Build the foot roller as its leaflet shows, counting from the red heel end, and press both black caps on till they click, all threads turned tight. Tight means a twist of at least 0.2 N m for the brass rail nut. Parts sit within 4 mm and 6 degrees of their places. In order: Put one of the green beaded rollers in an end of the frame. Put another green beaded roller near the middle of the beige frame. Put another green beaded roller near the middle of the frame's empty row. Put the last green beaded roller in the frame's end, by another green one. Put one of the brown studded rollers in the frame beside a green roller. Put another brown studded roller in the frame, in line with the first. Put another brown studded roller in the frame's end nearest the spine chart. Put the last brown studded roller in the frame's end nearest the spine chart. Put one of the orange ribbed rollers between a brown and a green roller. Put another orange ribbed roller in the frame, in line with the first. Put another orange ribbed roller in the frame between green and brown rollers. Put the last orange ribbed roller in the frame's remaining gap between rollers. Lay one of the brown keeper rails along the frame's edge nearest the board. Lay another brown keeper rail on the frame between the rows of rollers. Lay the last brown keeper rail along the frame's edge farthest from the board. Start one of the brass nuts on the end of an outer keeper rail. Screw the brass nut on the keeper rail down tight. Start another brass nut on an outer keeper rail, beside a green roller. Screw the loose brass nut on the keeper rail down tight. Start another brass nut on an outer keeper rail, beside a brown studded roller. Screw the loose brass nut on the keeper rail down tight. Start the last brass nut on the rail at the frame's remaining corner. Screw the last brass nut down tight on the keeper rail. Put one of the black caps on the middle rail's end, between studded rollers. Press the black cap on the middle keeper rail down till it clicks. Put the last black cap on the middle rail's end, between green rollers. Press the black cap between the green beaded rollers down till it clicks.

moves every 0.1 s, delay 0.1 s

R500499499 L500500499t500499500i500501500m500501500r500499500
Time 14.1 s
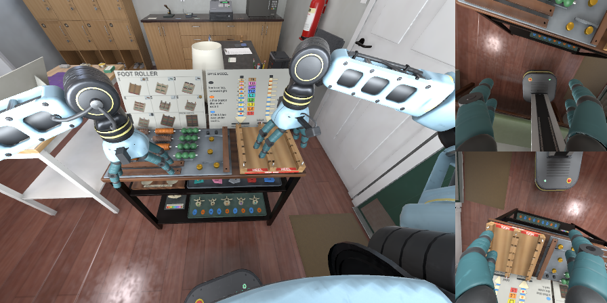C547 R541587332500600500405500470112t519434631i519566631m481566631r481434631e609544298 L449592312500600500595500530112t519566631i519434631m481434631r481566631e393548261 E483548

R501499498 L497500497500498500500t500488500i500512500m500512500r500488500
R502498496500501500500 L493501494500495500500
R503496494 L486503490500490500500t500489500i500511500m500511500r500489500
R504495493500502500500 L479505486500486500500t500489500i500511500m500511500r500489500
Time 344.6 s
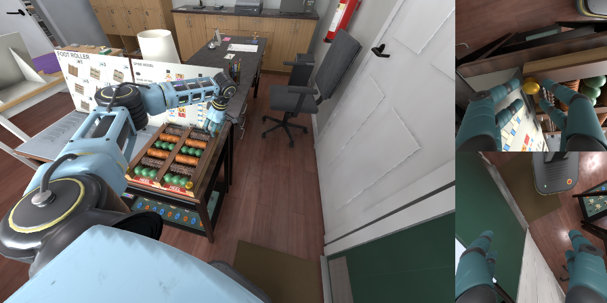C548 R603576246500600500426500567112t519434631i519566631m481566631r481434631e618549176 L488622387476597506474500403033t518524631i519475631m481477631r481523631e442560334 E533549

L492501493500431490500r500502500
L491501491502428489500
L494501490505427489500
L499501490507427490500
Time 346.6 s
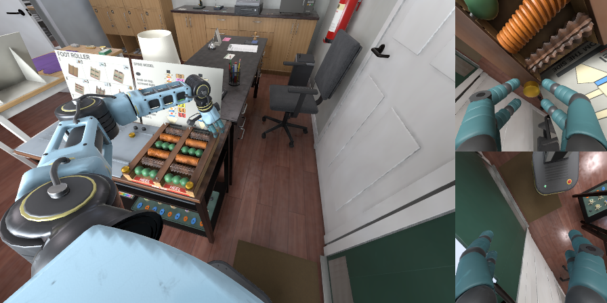C548 R603576246500600500426500567112t519434631i519566631m481566631r481434631e619549176 L490622387518596520429499571032t518524631i519475631m481476631r481524631e422563326 E533549

L499499502500426499500
L498499503501428500500
L496499504501438500500
L496499506501451500500
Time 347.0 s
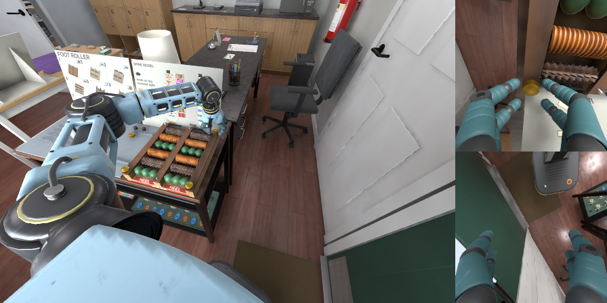C548 R603576246500600500426500567112t519434631i519566631m481566631r481434631e619549176 L489622389496596527401499488032t518524631i519475631m481476631r481524631e428564329 E533549

L496499505501467500500
L497499502501481500500
L498499500501491500500t500501500
hold
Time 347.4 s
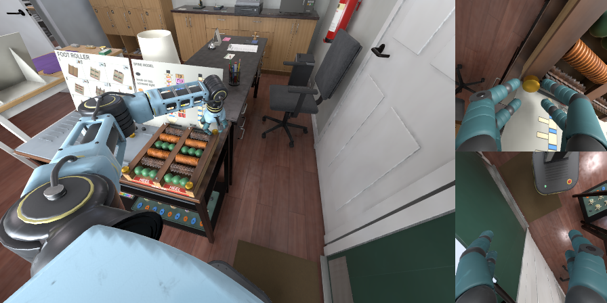C548 R603576246500600500426500567112t519434631i519566631m481566631r481434631e619549176 L488622390490596526406500466033t518524631i519475631m481476631r481524631e431565331 E533549

hold
hold
Lt500495500i500505500m500505500r500495500
hold
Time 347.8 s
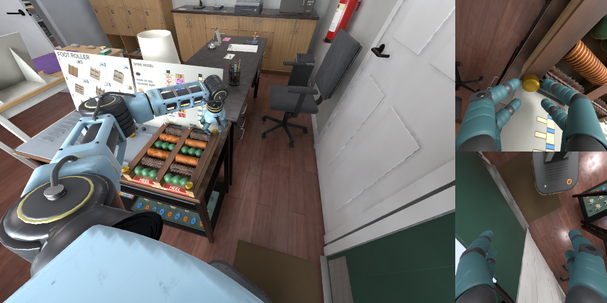C548 R603576246500600500426500567112t519434631i519566631m481566631r481434631e619549176 L488622390490596526406500465031t518524631i519476631m481476631r481524631e431565331 E533549

Lt500495500i500505500m500505500
Lt500495500i500505500m500505500r500495500
Lt500495500i500500501m500505500r500495500
L500499499500503500500t500498500i500502500m500502500r500499500
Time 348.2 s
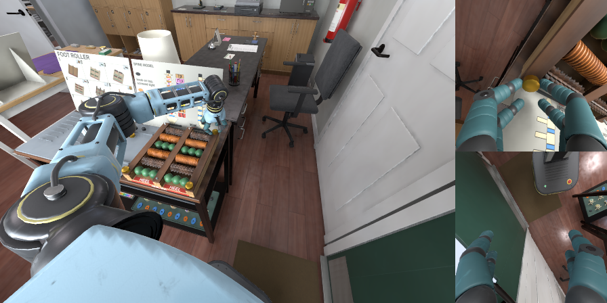C548 R603576246500600500426500567112t519434631i519566631m481566631r481434631e619549176 L488622390490596526406500466023t518519632i519480632m481483631r481518631e431565331 E533549

L501500500500513500500t500489495i500519493m500516493r500485494
L503500500500527500500t500479490i500533483m500529484r500472485
L505499500500545500500t500477488i500535480m500530482r500470482
L507498499500560500500t500480490i500531483m500517489r500482489
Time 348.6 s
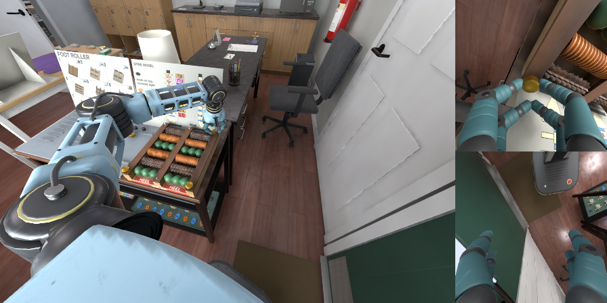C548 R603576246500600500426500567112t519434631i519566631m481566631r481434631e619549176 L489623390500596528400499501018t518517630i519482631m481495626r481506626e429564329 E533549

L507498497500568500500t500481491i500529485m500515491r500485491e484495493
L507498496500572500500i500528486m500514492r500485492
L507498494500573500500i500529485m500515491r500484491
L506498493499574500500t500480491i500530484m500516490r500483490
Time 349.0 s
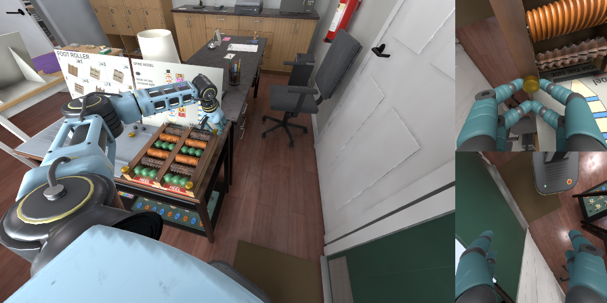C548 R603575246500600500426500567112t519434631i519566631m481566631r481434631e619549176 L492622389518596521426499567019t519517630i519482631m481495626r481506627e425563327 E533549

L505499491498574503500
L504499490498574507500
L503499489500573510500
L501499488502573511500
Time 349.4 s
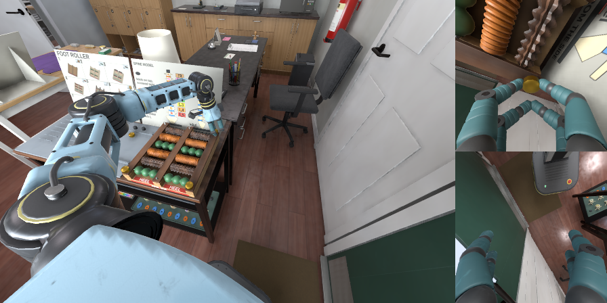C548 R603575246500600500426500567112t519434631i519566631m481566631r481434631e619549176 L493623386521598500502499600018t519517630i519483631m481495626r481506626e430564329 E533549

L499499488504573511500
L497500488506574511500e515495506
L494500489508574509500
L492500490510574507500
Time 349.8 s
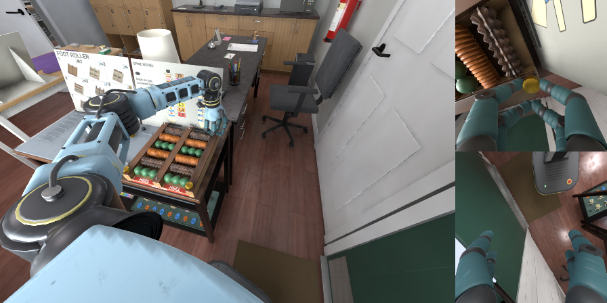C548 R603576245500600500426500567112t519434631i519566631m481566631r481434631e619549176 L492623382505600496584498555018t519517630i519483630m481495626r481506626e434563331 E533549

L490499492508573504500
L489499494505571502500
L490498497502562501500
L492498498501549501500
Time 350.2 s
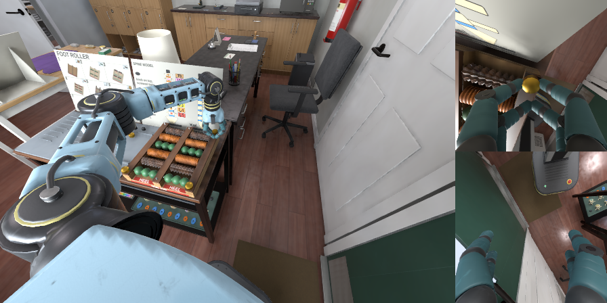C548 R603576245500600500426500567112t519434631i519566631m481566631r481434631e619549176 L489624382501600499599499487018t519517630i519483631m481495626r481506626e431563330 E533549

L495498498500532501500
L496498498500519500500
hold
L498498497501504500500
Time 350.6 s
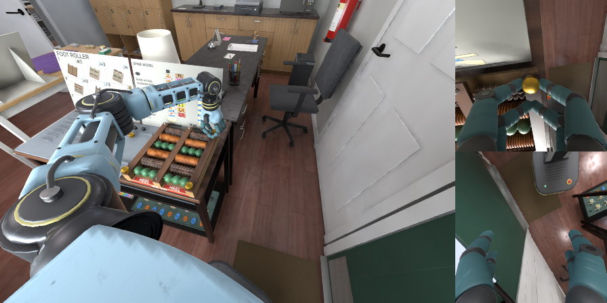C548 R603576245500600500426500567112t519434631i519566631m481566631r481434631e618549176 L487624382501600499591499458018t519517630i519482631m481495626r481506626e431563330 E533549

Lm500517490
L499498497i501531483
hold
hold
L497498498500513500500
